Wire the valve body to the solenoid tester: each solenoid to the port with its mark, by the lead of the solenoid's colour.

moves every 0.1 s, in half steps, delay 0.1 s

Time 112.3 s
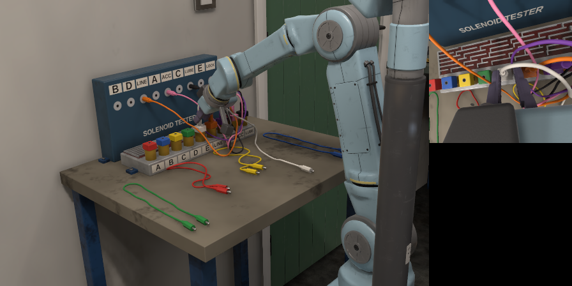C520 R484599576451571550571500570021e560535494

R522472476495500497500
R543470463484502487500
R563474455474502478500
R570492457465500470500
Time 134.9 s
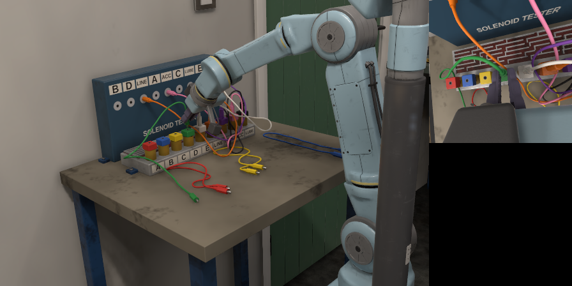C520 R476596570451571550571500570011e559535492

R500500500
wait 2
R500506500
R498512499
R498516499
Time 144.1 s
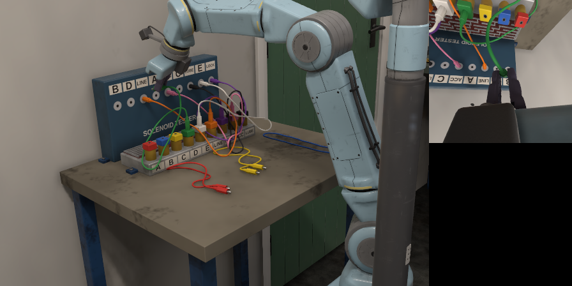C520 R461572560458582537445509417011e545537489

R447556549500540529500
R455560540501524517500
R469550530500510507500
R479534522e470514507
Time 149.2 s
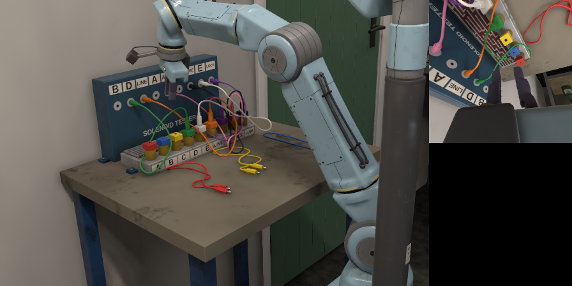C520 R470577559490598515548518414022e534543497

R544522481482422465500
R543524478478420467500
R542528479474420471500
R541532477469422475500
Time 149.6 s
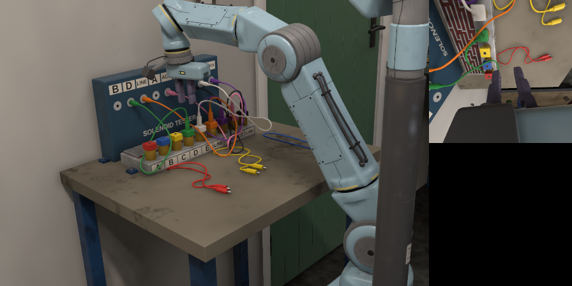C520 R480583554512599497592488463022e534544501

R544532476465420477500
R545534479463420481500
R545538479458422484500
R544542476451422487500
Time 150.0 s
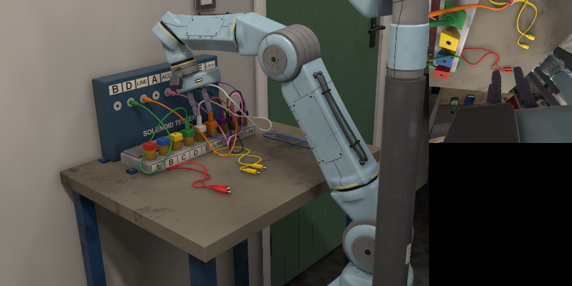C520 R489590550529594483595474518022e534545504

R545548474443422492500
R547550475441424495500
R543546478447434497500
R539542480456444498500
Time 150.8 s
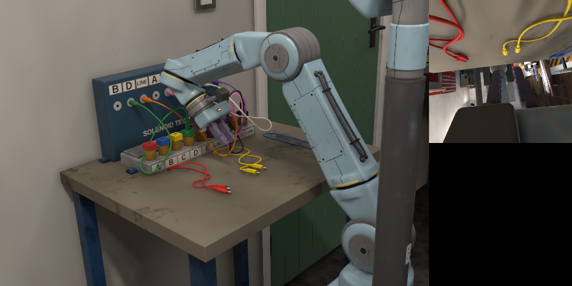C520 R503605542554577465554500584022e536546509

R500500500500500500500
hold
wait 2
R504504498500500500497
R512510493498500499500
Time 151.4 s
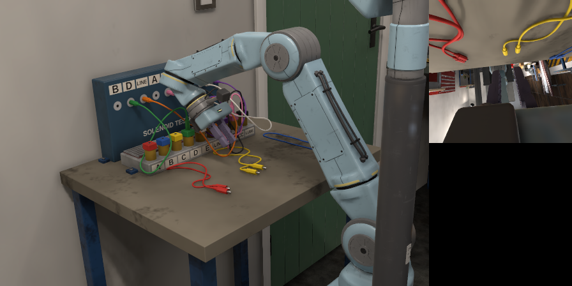C520 R503606542554577465554500584021e536546509

R527526484497500493500
R541544477495500492500
R548552474494500491500
R544550476495500492500
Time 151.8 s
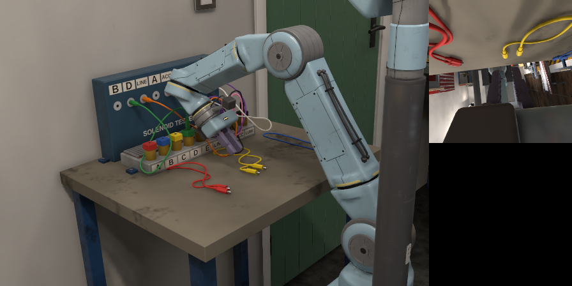C520 R510613538557573463554500584019e538544508

R529542485
R516530494
R508518498
R503508499
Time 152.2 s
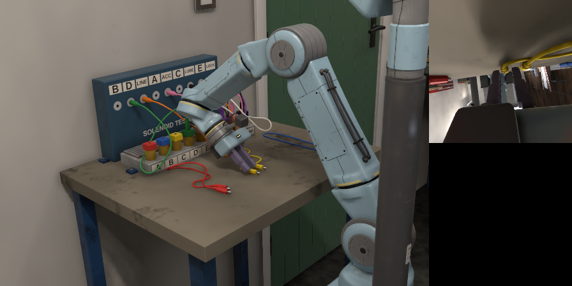C520 R515621535559571462554500584019e538544508

hold
R500502500498500499500
hold
R500502500500500500500
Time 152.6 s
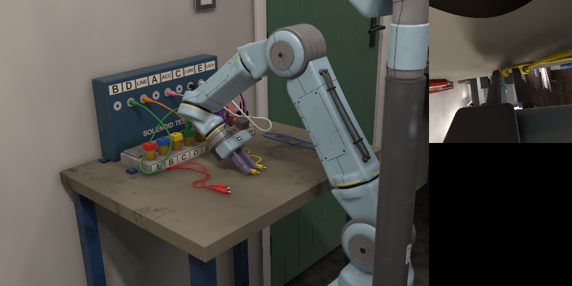C520 R515621535560571462554500584018e538545508

hold
R500502500500500500482
hold
R500502500
hold
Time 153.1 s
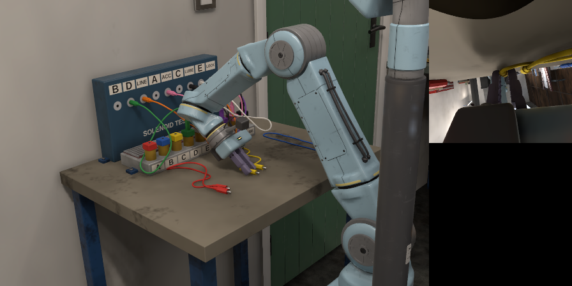C520 R515621535560571462554500584012e538545508

hold
hold
R500500500
R500496500
R498482499502502501500
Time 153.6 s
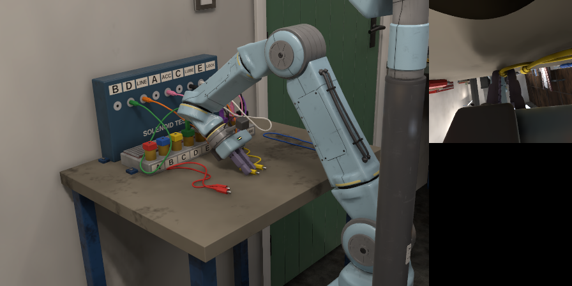C520 R515621535560571462554500584011e538544508

R497466498505504503500
R489454495516514505500
R478448493530526510500
R466448490545538515500
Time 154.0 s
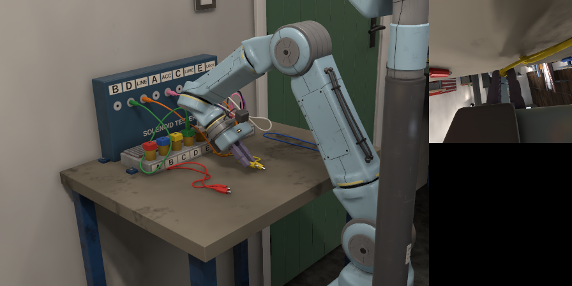C520 R514613534555576464560494580011e543541502

R457452489556548520500
R451456487555554521500
R448456488553558525500
R446458491548560529500
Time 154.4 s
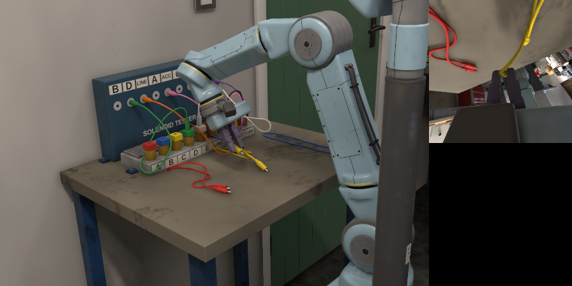C520 R504603532532593482586479547011e551536491

R443458492540562531500
R439456494536562533500
R438456503534560536500
R437452512534562543500
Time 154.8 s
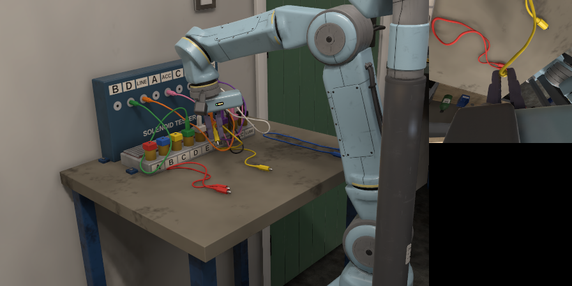C520 R490592531503600507600498493011e557534485

R434450529532558549500
R432446549532548557500
R437452569536524552500
R450462577541492536500
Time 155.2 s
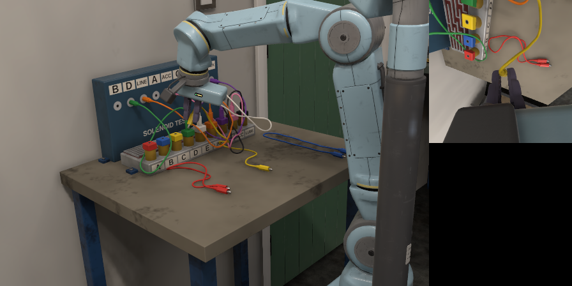C520 R476581541472589535586540467011e560533482

R462478578547462516500
R472494573552438498500
R480508561554428480500
R488520547552428467500
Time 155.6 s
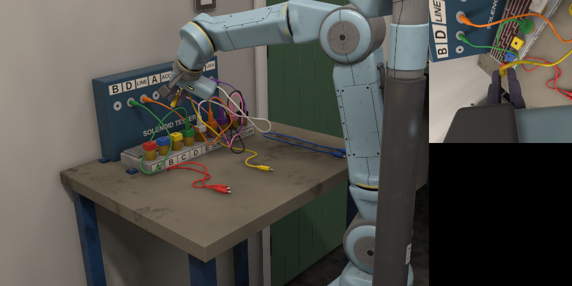C520 R470578554455575548588547509011e559533484

R495528533548430462500
R500536526544438462500
R500536519535452468500
R499532509521468478500
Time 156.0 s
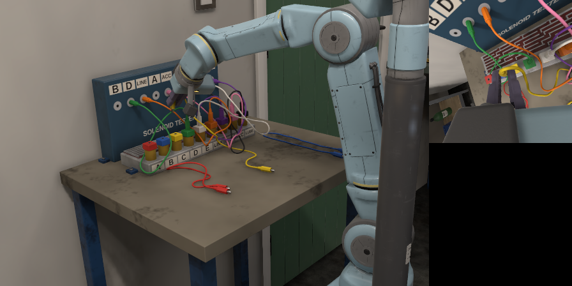C520 R468585561451572550576507564011e557534487

R500522504509484489500
R501514503503494495500
R502506501
hold
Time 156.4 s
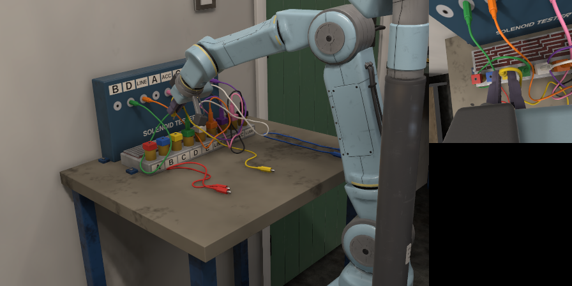C520 R468588562451572550571500570011e556534488

hold
hold
R500510500
R500522500
R500530500
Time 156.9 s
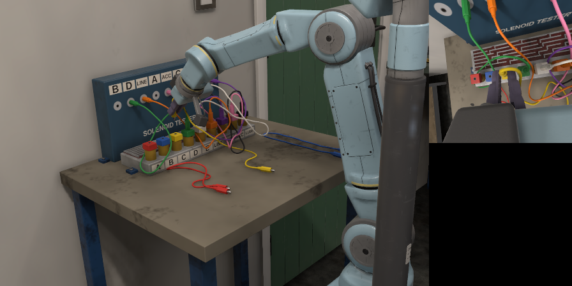C520 R468590562451572550572500570011e556534489

R500530500
R500528500
R500520500
R500514500
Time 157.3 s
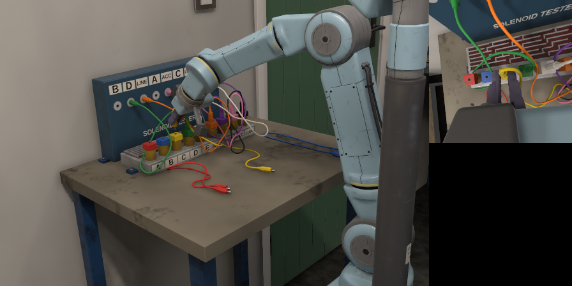C520 R468596562451572550571500570011e555535489

R500512500
R500514500
R501516498
R500520500500500500500
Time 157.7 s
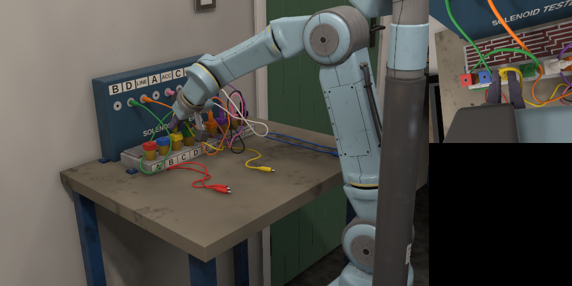C520 R468599562451571550571500570011e554535490

R500522500
R500524500
R500524500
R500518500
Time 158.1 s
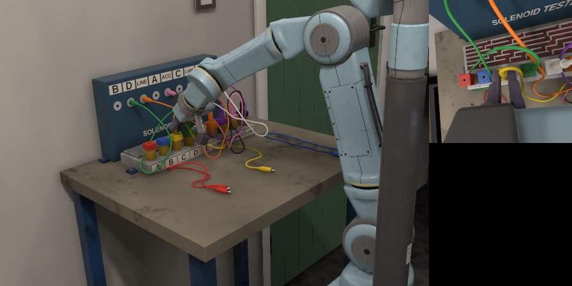C520 R468600562450570551571500570011e554535490

R500506500
R500502500
R500500500
R500498500
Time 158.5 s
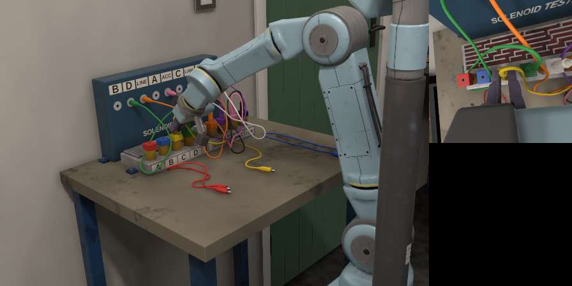C520 R468600562451571550571500570011e554535490

hold
hold
hold
hold
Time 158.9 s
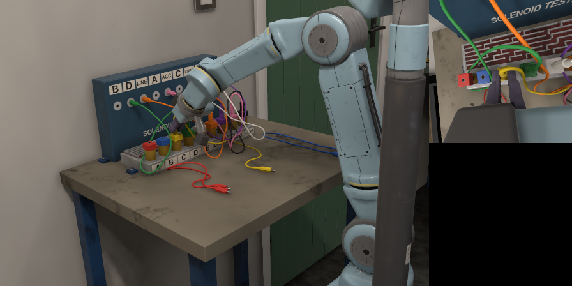C520 R468600562451572550571500570011e554535490

R500498500500500500510
hold
hold
hold
hold
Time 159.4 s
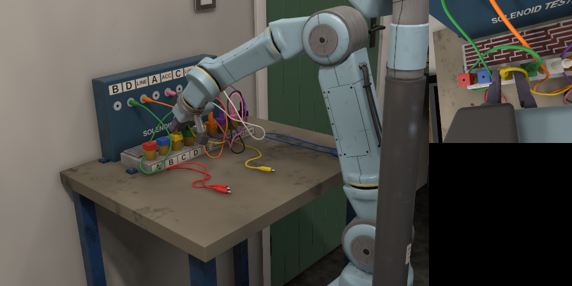C520 R468600562451572550571500570021e554535490

hold
R502500501
R504496498
R512484489
R522472476498500496500
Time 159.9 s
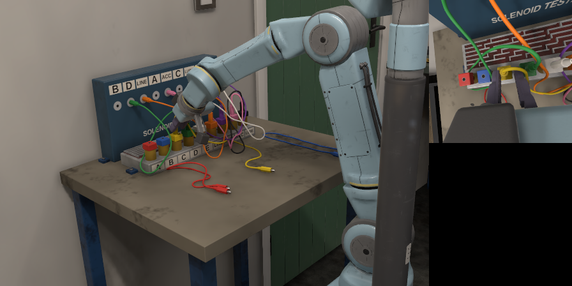C520 R469598561451572550571500570021e555535489

R539470466490498482500
R552476464483496468500
R555492471475494458500
R555508478470494450500
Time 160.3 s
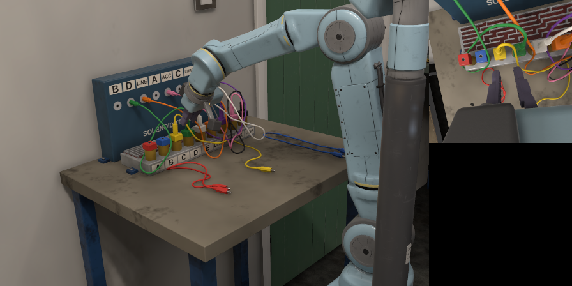C520 R479594554466585540569494572021e560533486

R554516483468494446500
R554518483465492447500
R553522484462492444500
R555524485460492443500
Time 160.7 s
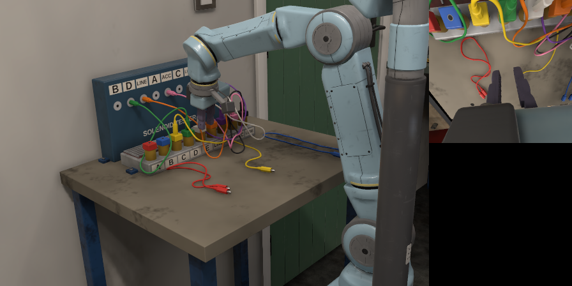C520 R492598549507599511560487579021e553536492

R556522484458492444500
R559522483453492444500
R559524483451492442500
R559524483453492448500
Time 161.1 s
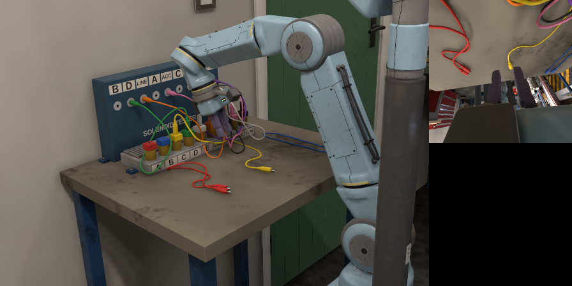C520 R504602546541590483552492585021e543541502

R553524484457494453500
R541520488470496469500
R524516492485498483500
R513508494
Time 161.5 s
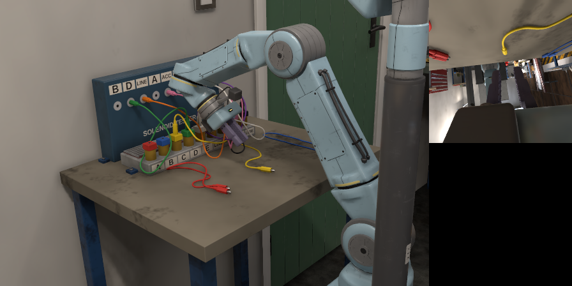C520 R512606543561572466549500587021e538544507

hold
R502500501498500499500
hold
hold
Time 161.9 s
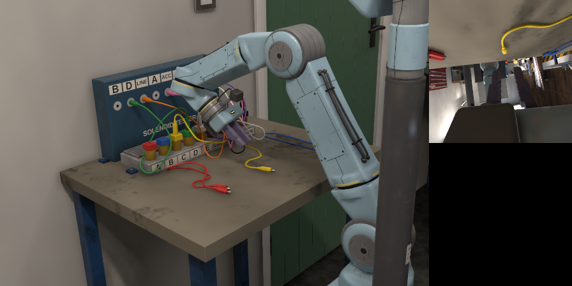C520 R513607543562571466549500587021e537545508

hold
R504504498500500500497
R509510494
R526526486500498500500
R542540479
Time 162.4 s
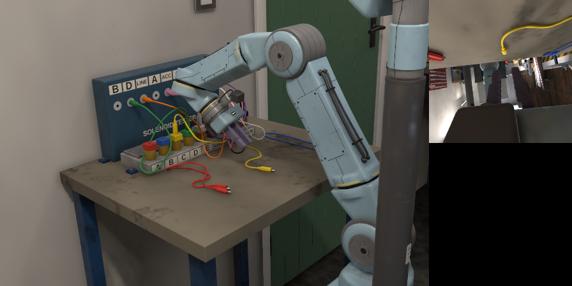C520 R514608542562571466548500587018e539544507

R546546477
R542548479
R529540488
R518530495
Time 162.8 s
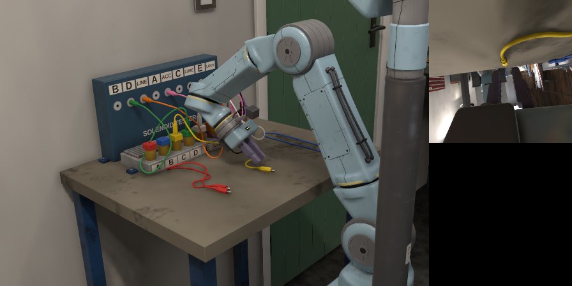C520 R523618537562571466548500588018e542542505

R507518500
hold
R500502500
hold
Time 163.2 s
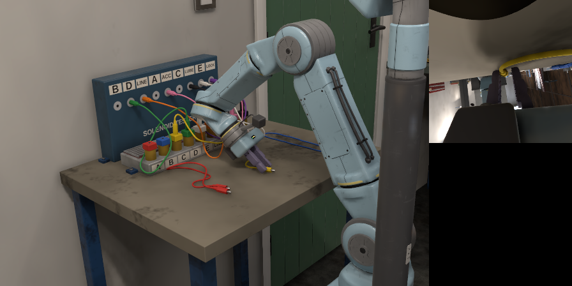C520 R525621537562571466548500588018e542542505

hold
hold
R500502500500500500482
hold
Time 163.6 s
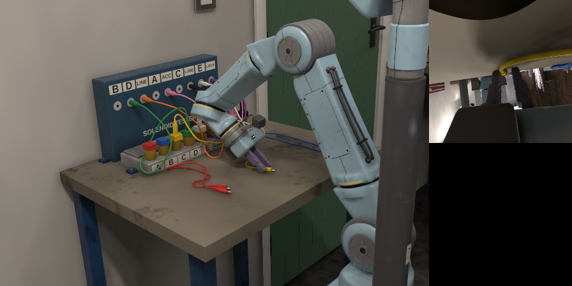C520 R525621537562571466548500588015e542542505

hold
hold
hold
hold
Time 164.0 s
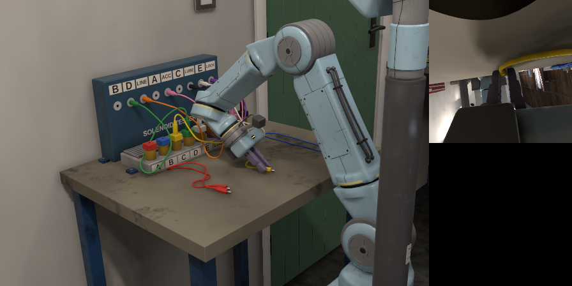C520 R525621537562571466548500588011e542542505

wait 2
R500500500
R500496500
R500482500502500501500
R498464503506506502500
R495448508517518504500
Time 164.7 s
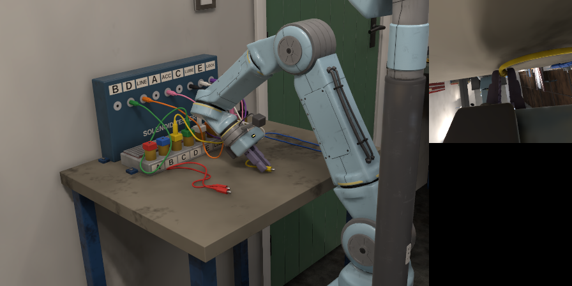C520 R525617537561572467550498587011e544541504

R492436516530534505500
R488432526548552507500
R485436533559566507500
R485436538565574511500
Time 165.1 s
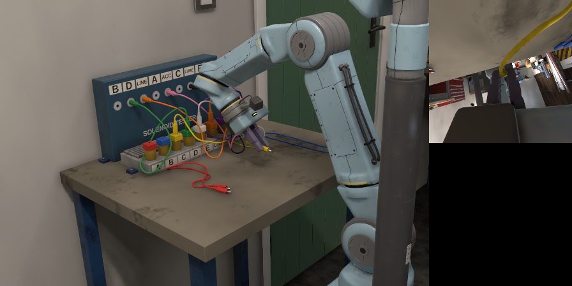C520 R523605542549583472573480565011e550537498

R484438540563574512500
R481440545558578514500
R476440549552582519500
R471442553545586527500
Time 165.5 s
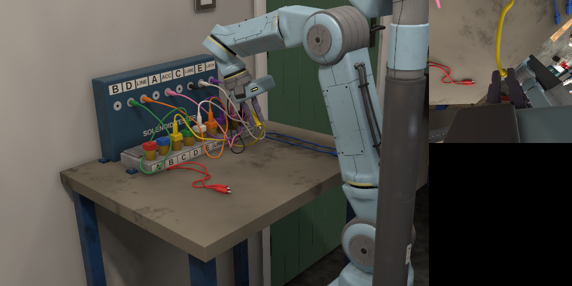C520 R518590552526596492596474494011e556535492

R467444555539590532500
R466448557535586534500
R467448555532584535500
R462454554526586541500
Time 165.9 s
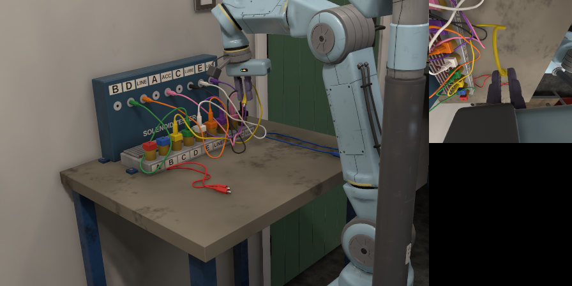C520 R512579563504600508579502439011e557535492

R458460558520586546500
R456470557513584549500
R451478557507582555500
R449488557502582559500
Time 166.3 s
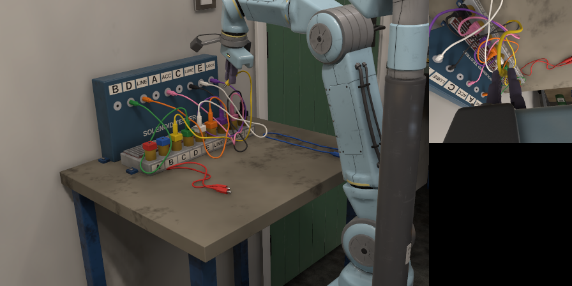C520 R502570576478593529513532406011e556535494

R446496558499578561500
R444506557495574563500
R443522556491570566500
R441540555490560560500
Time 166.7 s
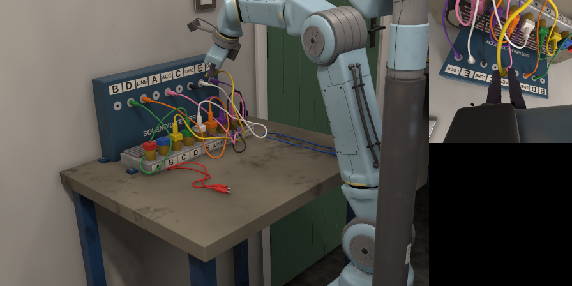C520 R492570588460581543454523414011e553536496

R444552550491542544500
R452556545493526529500
R461552539497512515500
R473538528
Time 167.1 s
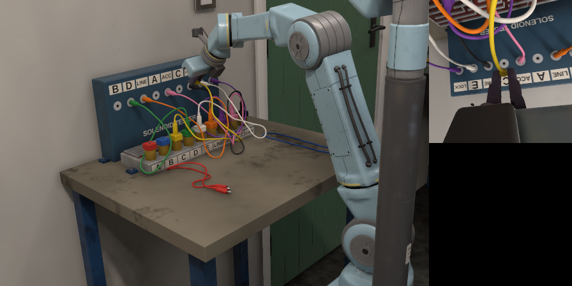C520 R481580598450570551429501430011e546540502

R479524517
R488512511
R494504506
hold
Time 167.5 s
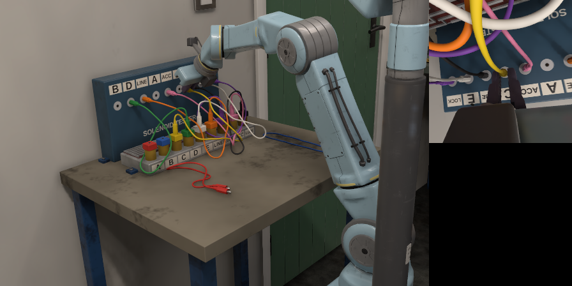C520 R477584602450570551429500430011e543542505

hold
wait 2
R497502505
R492502509
R491502511
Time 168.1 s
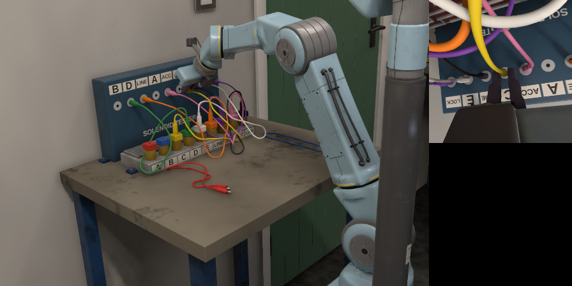C520 R476585603450570551429500430011e542543506

R493500507
R492500509
R486500510
R484500514
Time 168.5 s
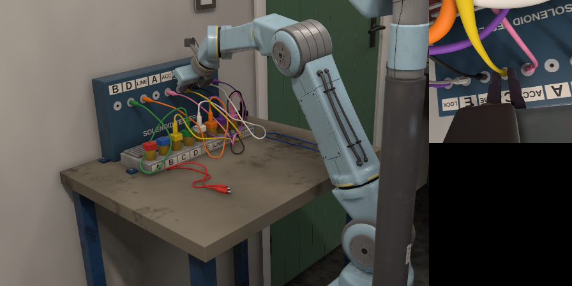C520 R475585605450570551429500430011e540544508

R483500515
R483500515
hold
R490500508
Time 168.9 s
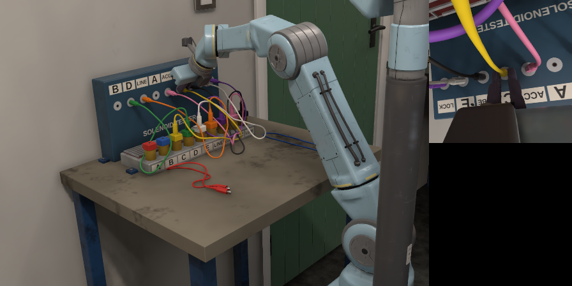C520 R474585606451571550429500430011e539545509

R494500506
R497500501
R498500499
hold
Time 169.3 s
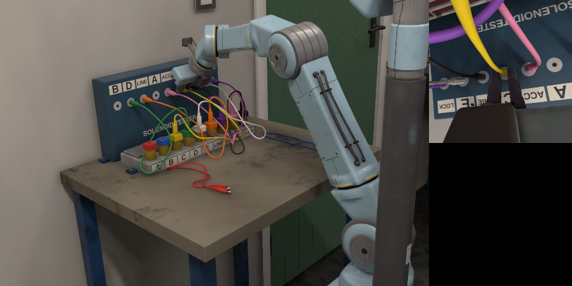C520 R474585606450570551429500430011e539544509

R501500498
hold
hold
R501500498500500500510
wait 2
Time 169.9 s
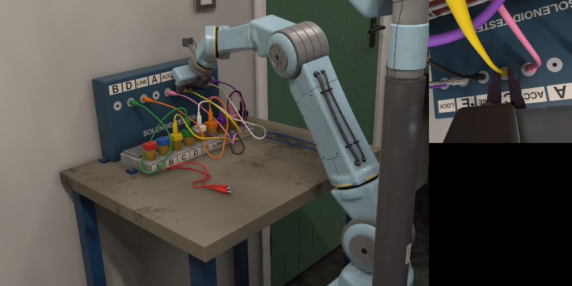C520 R474585606450570552428500430013e539544508

hold
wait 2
R501498498
R502494497
R512482489
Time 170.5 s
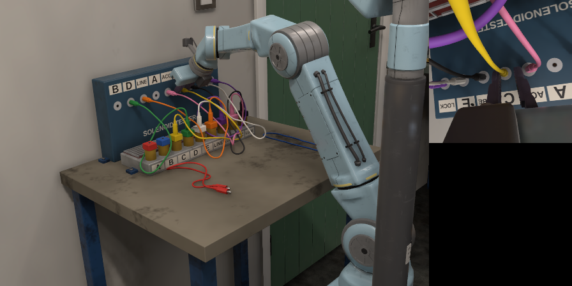C520 R475585605450570552428500430022e540544508

R525472480499496497500
R546464470500486488500
R559464464501472477500
R570474462502454461500
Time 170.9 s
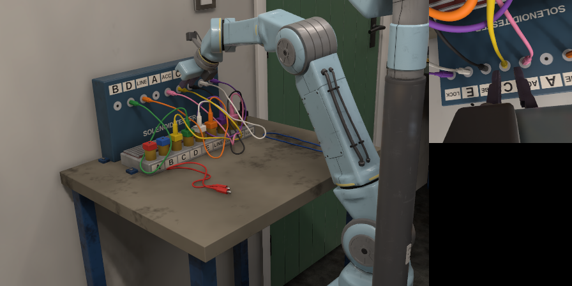C520 R482579600451573548434505425022e547540504

R575488465503438447500
R574498470503430444500
R573504471501428446500
R572512473497426450500
